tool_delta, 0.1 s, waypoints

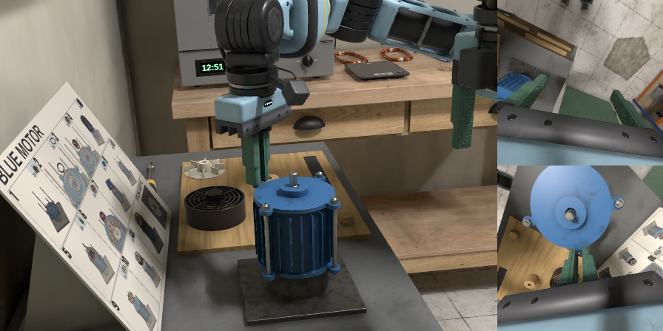R -6 315 769, 0 100 0, -61 0 -79, 9. L 248 228 579, 0 100 0, 29 0 -96, 110. Base. Camera 479, -2 36 93, 100 6 0

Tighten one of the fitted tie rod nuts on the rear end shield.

R500500500500500523491 L500500500 B500500500
